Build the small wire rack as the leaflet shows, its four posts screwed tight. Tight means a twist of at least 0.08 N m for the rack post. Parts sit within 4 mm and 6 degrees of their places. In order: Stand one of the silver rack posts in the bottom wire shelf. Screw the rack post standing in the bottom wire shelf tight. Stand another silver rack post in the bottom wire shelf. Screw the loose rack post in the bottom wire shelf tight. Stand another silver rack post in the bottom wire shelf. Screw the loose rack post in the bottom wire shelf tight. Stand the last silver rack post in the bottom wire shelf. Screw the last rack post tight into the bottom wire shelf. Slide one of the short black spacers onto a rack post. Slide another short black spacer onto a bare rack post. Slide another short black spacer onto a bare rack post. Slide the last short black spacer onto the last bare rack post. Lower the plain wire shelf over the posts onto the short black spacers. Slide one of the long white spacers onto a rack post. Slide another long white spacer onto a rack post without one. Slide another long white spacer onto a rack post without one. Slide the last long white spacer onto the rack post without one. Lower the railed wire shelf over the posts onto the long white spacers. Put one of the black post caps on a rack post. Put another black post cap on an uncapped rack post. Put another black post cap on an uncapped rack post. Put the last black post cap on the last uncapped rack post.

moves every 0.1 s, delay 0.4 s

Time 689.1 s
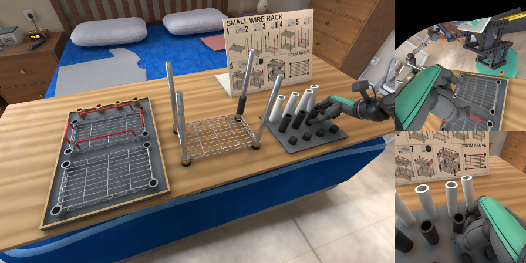C547 R597613368447583514525500597010t515528624i515563626m506544568r490540560l479540554e590580258 L396546318501600501411500546027t515483625i515423625m506456574r490460566l479461559e373521253 E506539

R484448490500500501500
R481446488
R477446486
R475447485
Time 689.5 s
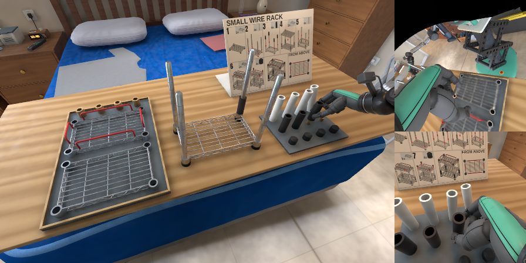C547 R596605368447583514526500597010t515528624i515563626m506544565r490541559l479541553e591579258 L396545318501600501411500546027t515483625i515423625m506456574r490460566l479461559e373521253 E506539

R471450483
R468453480
R464456478
R463458477
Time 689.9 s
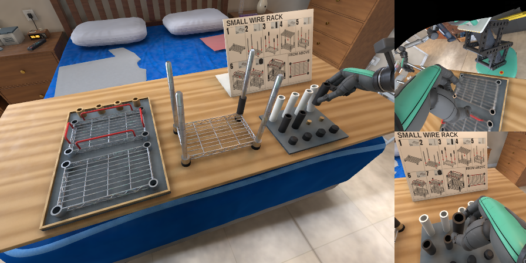C547 R588584363446583515526500597010t515528624i515563626m506544565r490542558l478541552e594578256 L396546318501600501411500546027t515483625i515423625m506456574r490460566l479461559e373521254 E506539

R461460477
R461460477
R463462478
R467466480
